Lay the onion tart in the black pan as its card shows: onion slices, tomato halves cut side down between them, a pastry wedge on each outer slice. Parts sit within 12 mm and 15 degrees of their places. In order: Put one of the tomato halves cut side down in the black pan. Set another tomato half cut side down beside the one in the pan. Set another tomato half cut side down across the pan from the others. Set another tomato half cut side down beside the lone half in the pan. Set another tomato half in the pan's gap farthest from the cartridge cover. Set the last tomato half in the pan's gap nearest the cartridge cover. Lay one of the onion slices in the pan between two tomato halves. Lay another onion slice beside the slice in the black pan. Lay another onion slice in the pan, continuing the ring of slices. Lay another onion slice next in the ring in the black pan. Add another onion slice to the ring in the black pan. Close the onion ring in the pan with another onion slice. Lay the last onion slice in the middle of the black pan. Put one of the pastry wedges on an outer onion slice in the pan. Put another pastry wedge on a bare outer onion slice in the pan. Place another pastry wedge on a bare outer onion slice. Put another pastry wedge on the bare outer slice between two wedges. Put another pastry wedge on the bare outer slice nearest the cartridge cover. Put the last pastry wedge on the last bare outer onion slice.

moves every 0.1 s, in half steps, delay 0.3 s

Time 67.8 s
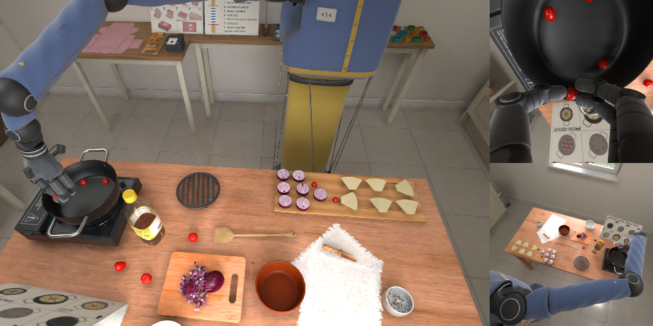C550 R344687375491598483593503464014t500480659i515515659m485518661e395573488

hold
R502496505
hold
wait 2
R504518497
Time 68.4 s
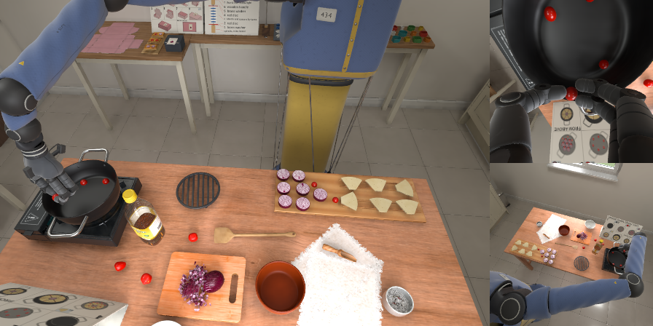C550 R343687375491598483593503464014t500480659i515515659m485518661e395573489

R504544493
R505568491498500499500
R505578496
R503570499498500499500
R504550502
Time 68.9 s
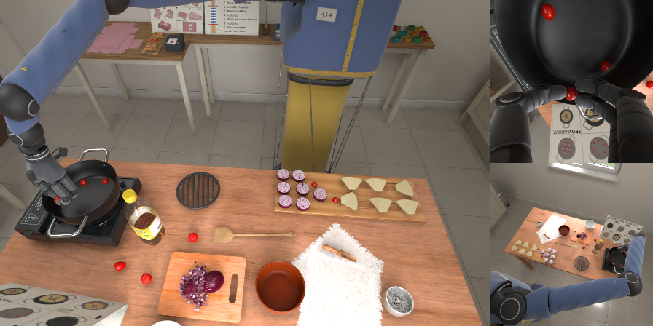C550 R344694374491598483593503464014t500480659i515515659m485518661e396578485

R504532505i500499500
R504518502
R504510502
R504504502
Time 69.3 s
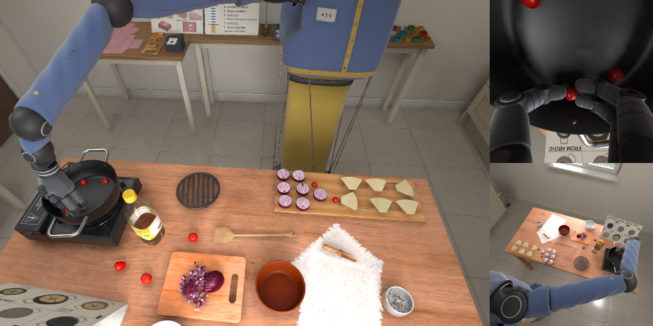C550 R344710373492598483593501464014t500480659i515515659m485518661e397584483

Ri500501500
hold
hold
hold
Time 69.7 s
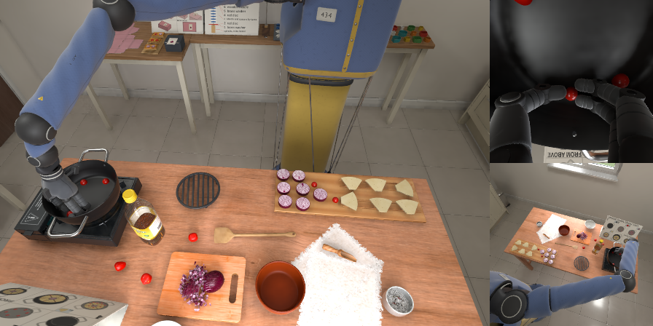C550 R344712373492598482593501464013t500480659i515515659m485518661e397586482

hold
R504496500
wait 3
Rt500501500i500500501m500498499
Rt500501500i500499500m500499500
Rt500498500i500502500m500502500
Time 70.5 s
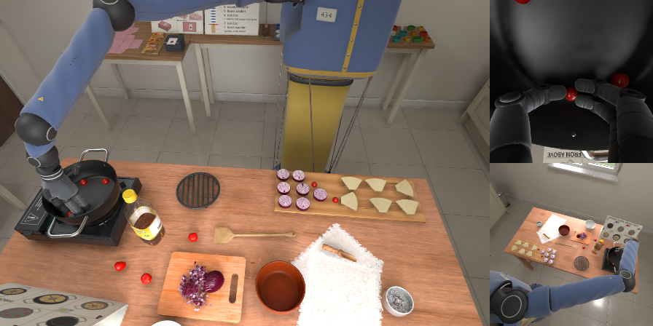C550 R344712373492598482593501464013t500480659i515515659m485518661e397586482

Rt500497500i500504500m500503500
Rt500495500i500505500m500505500
Ri500504500
Ri500504501
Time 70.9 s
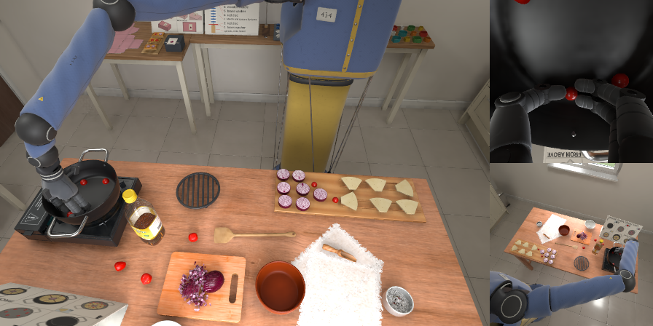C550 R344712373492598482593501464016t500479659i515516658m485519661e397586482

hold
hold
hold
Ri500502501
hold
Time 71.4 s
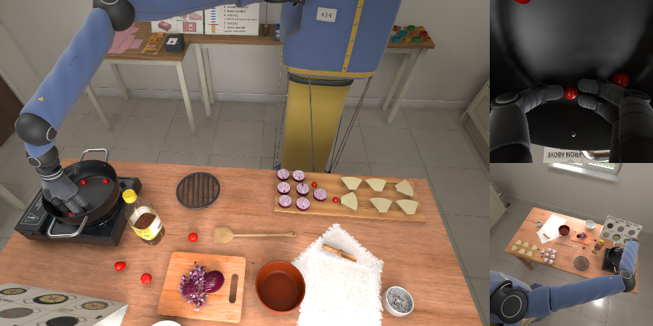C550 R344712373492598482593501464024t500475659i515520658m485523661e397586482

R503492504
R503486504e504498484
R504468505
R503446506
R501426514502498501500t500501499m500500499
R501406523502494501500
R517406535502490501500t500501500i500501501
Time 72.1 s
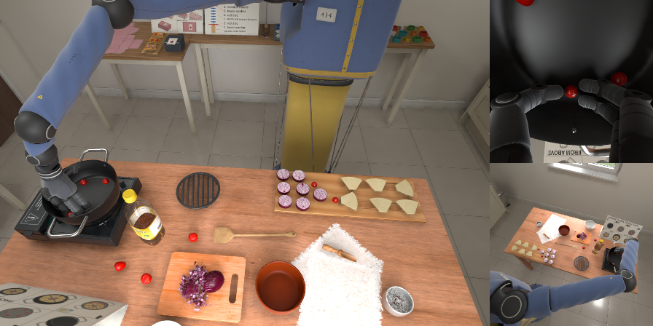C550 R344707373492598482593502464025t500475659i515522659m485523661e396582484

R545426550504488500500e485466551
R572454556504486500500
R591478555504484500500
R597498551504482500500
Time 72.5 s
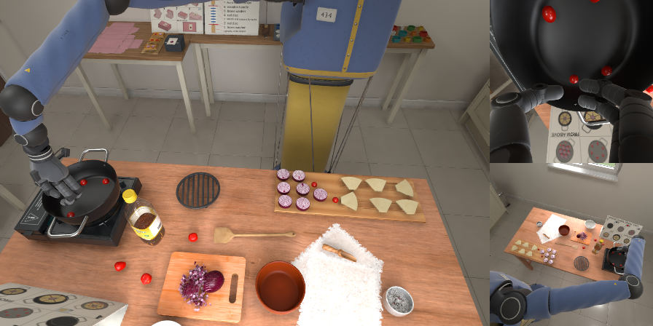C550 R346690379491598482595503469024t500476659i515522660m485523660e392574496

R601506549506482501500
R603510545506482501500e493504533
R604514544504480500500e495502525
R607516538504478500500
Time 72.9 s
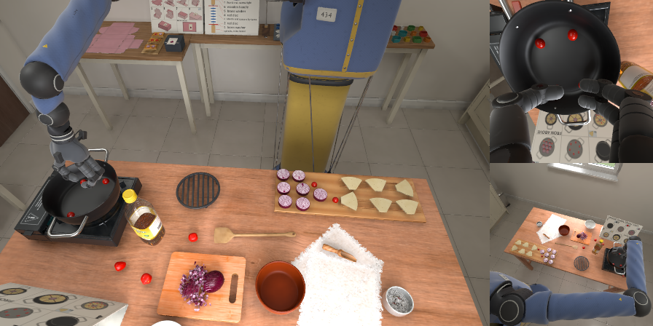C550 R364686391491598483598505481024t500476659i515522660m485523660e388574511

R608516532505478498500
R609516526505478498500
R608518519504478500500
R609518517504478500500e505498475
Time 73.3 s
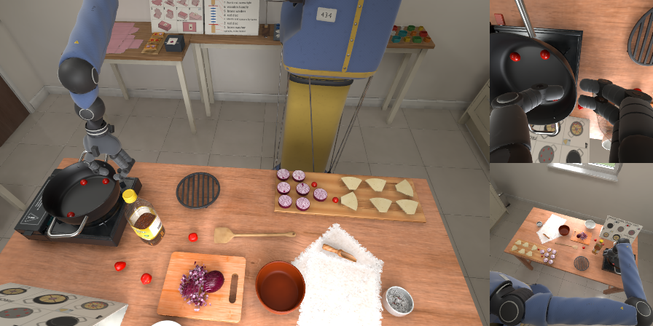C550 R386689399492599485600508496024t500476659i515522660m485523660e387574517

R611516513504476500500e506494469
R611516511504476500500e508494461
R610516508504476500500
R611516506504476500500
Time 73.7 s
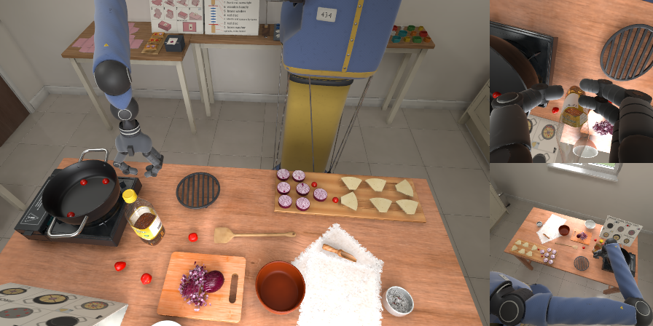C550 R409693404493599487599509512024t500476659i515522660m485523660e388574513

R610516508505476498500
R609516505505474498500e517492441
R610516504504474500500e522488432
R608514503503474499500e525496429
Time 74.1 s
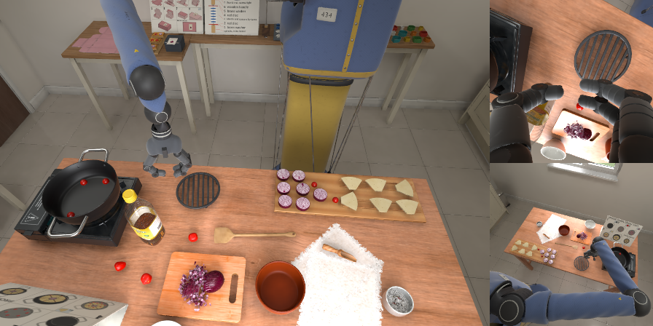C550 R433698406494599489595509530024t500476659i515522660m485523660e390573502

R608516503503474499500e524500431
R608516503503476499500e530502425
R611516502504474500500e536504417
R610516499504474500500e543502414
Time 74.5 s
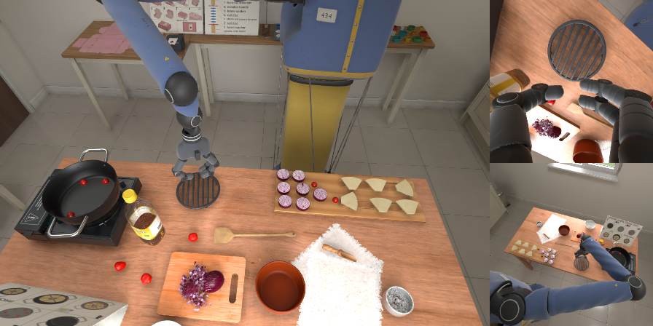C550 R456702406495599491587508548024t500476659i515522660m485523660e396571486

R612516500503474499500e546506416
R608514498503476499500e546508420
R610516499503476499500e553510417
R610518499503476499500e561512415
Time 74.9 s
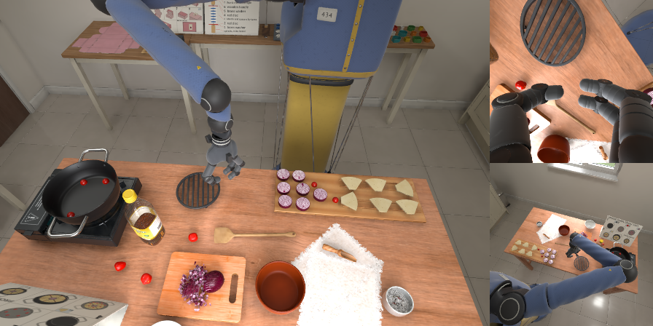C550 R480706407496600493576507564024t500476659i515522660m485523660e406571466

R611516497503476499500e564516417
R609516496503476499500e567518420
R607516497503476499500e568516426
R608516498503478499500e575518427
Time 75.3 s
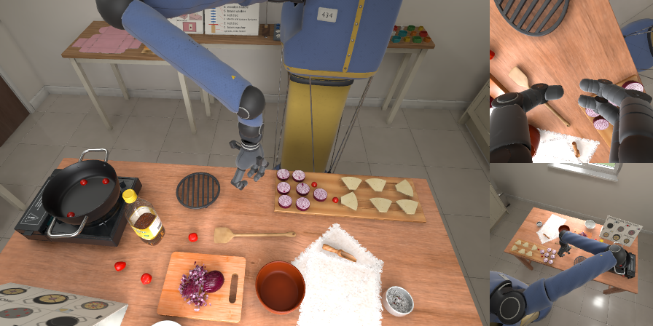C550 R503710406497600495563506577024t500476659i515522660m485523660e421572445

R608516498503478499500e577520431
R609516496501480498500e582520434
R611516497501480498500
R609516496503480499500
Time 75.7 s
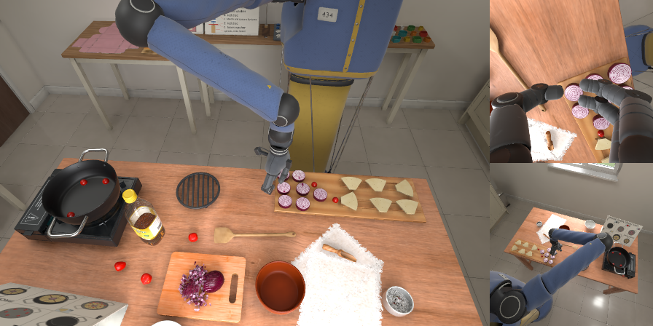C550 R526714406498600497549504587024t500476659i515522660m485523660e439576428

R608516498503480499500e586522447
R609516496501482498500e591524452
R608516495501484498500e590524456
R600514496501484498500
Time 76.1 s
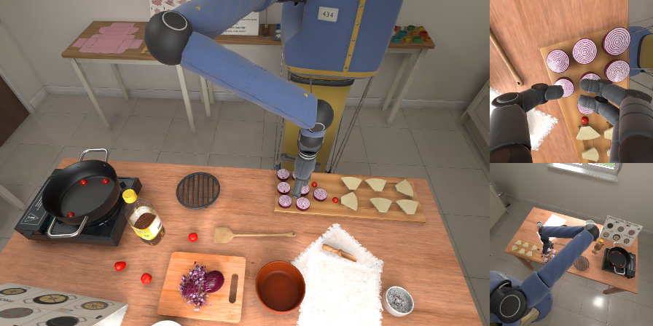C550 R550719405499600498535502594024t500476659i515522660m485523660e460580414

R584510496501486498500
R562512500501488498500
R542504498499488497500
R525502500499490497500
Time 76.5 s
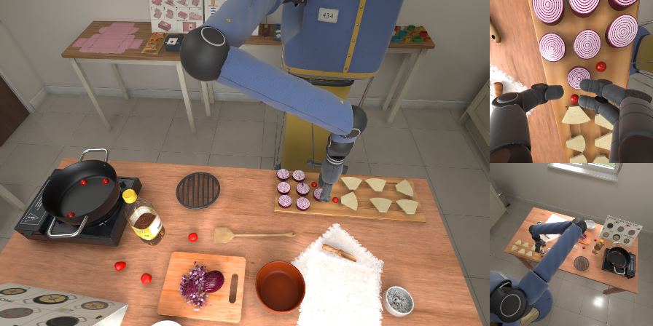C550 R572722404500600500523500597024t500476659i515522660m485523660e480585406

R510500503500496500500
hold
hold
hold
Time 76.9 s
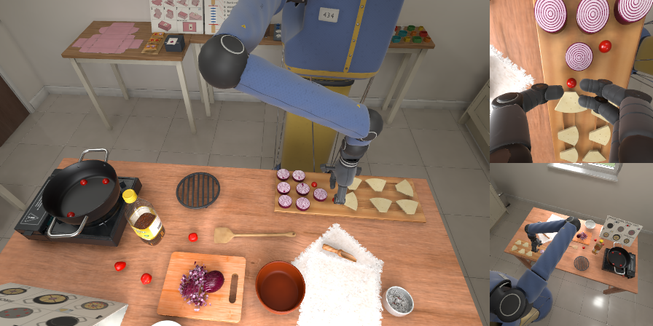C550 R580724403501600500515500599024t500476659i515522660m485523660e485586404

hold
hold
R502498501
R502500501
R502500501
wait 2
R499514502500506500500t500498500i500502500m500502500e497510501
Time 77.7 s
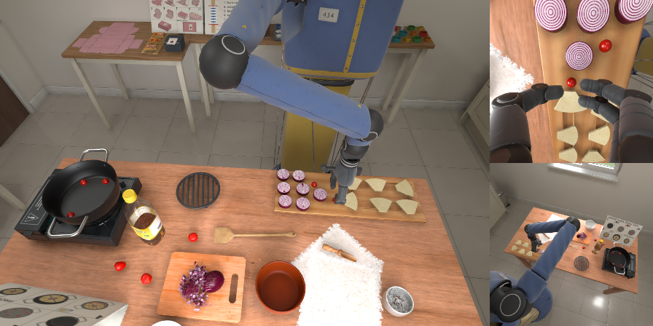C550 R580724403500600500515500599024t500476659i515522660m485523660e485586404

R499530502500512500500
R499538502500514500500
R502536501499512502500
R502532501
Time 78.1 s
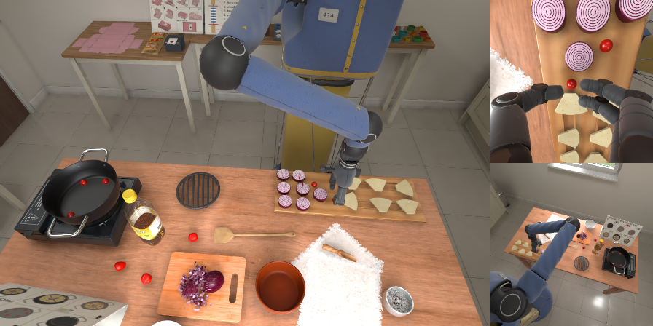C550 R579728404500600500520500598027t500475659i515524660m485524660e485589404

R503526504498502499500
R501516503
R501510503
hold
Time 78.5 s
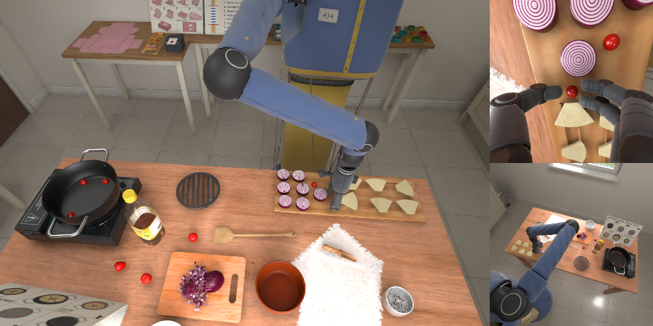C550 R579735403500600500525500597028t500474659i515524660m485525660e485595404

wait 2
Rt500506499i500495500m500492500
Rm500490500
Rt500505500m500495500
Rt500503500i500495500m500496500
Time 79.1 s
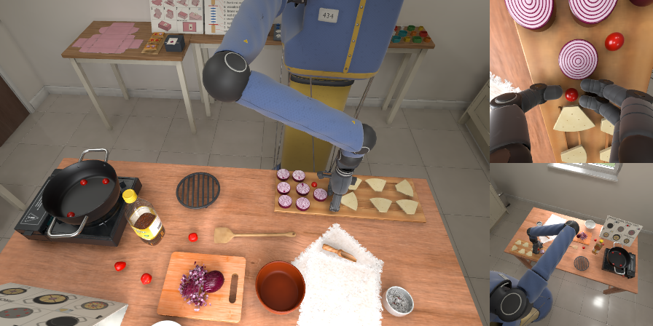C550 R579736404500600500525500597027t500474659i515524660m485524660e485596404

Rt500498500m500501500
Rt500499500i500501500m500499500
Rt500501499i500501500m500498499
Rt500504499i500499499m500496499
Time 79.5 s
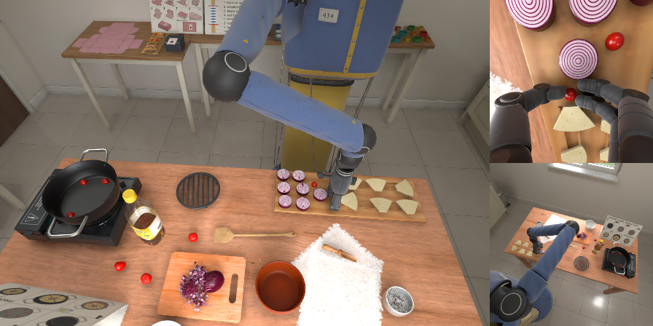C550 R579736404501600500525500597016t500480659i515518660m485518660e485596404

Rt500503499
hold
Rt500503499m500496499
Ri500499500
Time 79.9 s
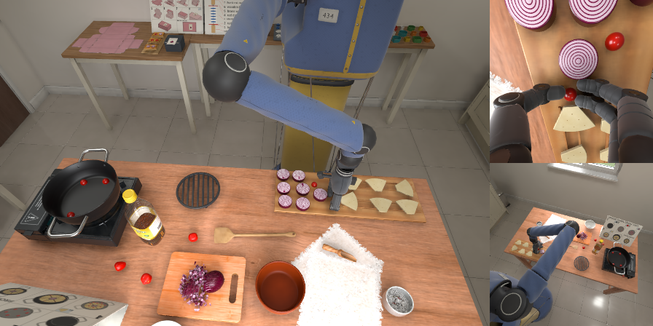C550 R579736404501600500525500597015t500479658i515517659m485517660e485596404

hold
R502496501
R502492501
R504484502
R504476502
R498464504e495474502
